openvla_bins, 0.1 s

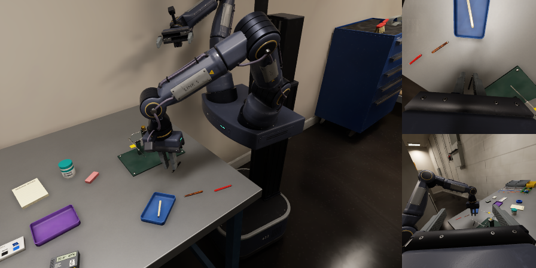R -104 -351 973, -3 60 -80, -99 10 11, 110. L -97 98 804, 14 80 58, -96 -5 29, 18. Camera 570, -4 -84 -54

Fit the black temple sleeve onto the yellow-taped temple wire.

128 128 128 128 128 128 255 130 125 138 140 132 129 41
